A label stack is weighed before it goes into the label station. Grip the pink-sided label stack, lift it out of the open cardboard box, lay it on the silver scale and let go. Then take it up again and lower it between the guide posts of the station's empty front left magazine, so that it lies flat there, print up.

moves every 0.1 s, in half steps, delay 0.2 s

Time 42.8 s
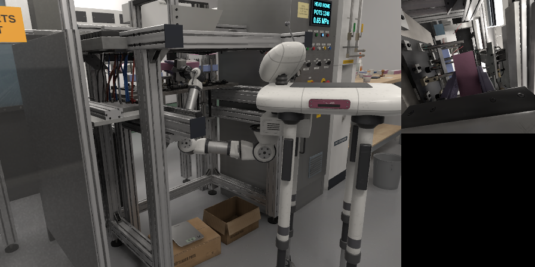C515 R452510664423479560512403481039e483605593

hold
hold
R501496498501500498500
R503498502
R516498515501504498500e497492490
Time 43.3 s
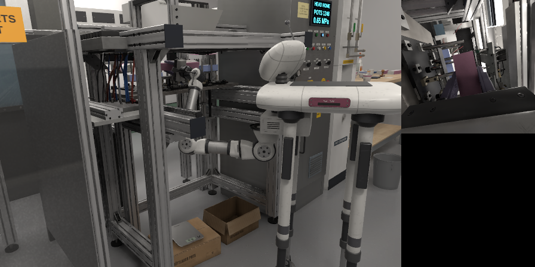C515 R452510664423478560512403481039e483606594

R532496531504508498500e497478482
R543492536504510498500e497464478
R546496542502510497500e499458476
R498496499503500500500
R503498500
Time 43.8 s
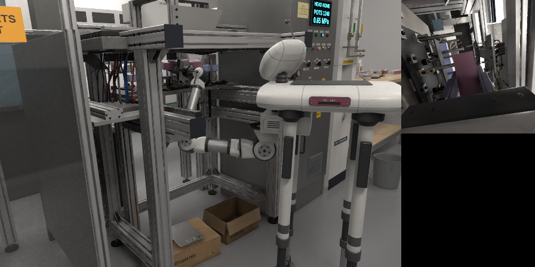C515 R457510668425479563511403480039e483602592

hold
hold
hold
hold
R500506500e500504497
R500516500e500516500
